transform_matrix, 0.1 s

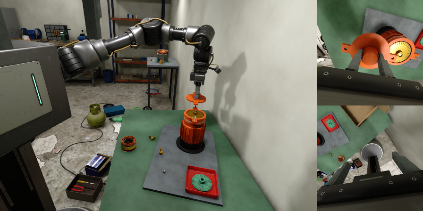R 452 -63 1354, 0 0 -100, 0 -100 0, 110. L 523 607 1034, 0 1 -100, 19 -98 -1, 40. Base. Camera 647 -216 1372, -33 83 -45, 92 39 4
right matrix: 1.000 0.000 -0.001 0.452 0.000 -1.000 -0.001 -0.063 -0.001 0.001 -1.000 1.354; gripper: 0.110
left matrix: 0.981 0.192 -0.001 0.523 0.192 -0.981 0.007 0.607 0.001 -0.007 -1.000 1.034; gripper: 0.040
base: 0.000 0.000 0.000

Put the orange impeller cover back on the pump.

right matrix: 1.000 0.000 0.000 0.452 0.000 -1.000 0.000 -0.064 0.000 0.000 -1.000 1.354
left matrix: 0.982 0.190 -0.002 0.536 0.190 -0.982 0.000 0.545 -0.002 0.000 -1.000 1.035; gripper: 0.030
